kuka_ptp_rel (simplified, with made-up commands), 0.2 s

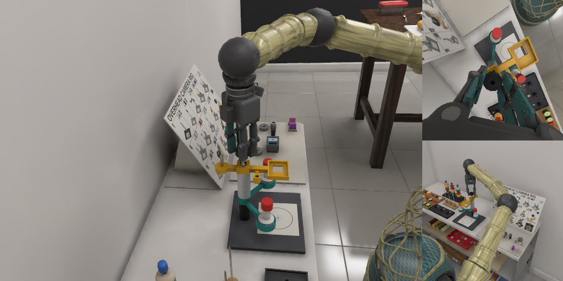R joints 107 -2 91 66 106 97 -153, 770 264 1034, 0 0 -100, -67 75 0, 33. Torso joints 494. Camera 706 971 1529, 16 -82 -55, -99 -14 -8

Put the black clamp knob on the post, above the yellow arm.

PTP_REL {A1 -0.34, A2 0.10, A3 -0.54, A4 0.82, A5 -0.53, A6 -0.61, A7 0.97}
GRIP(23.3)
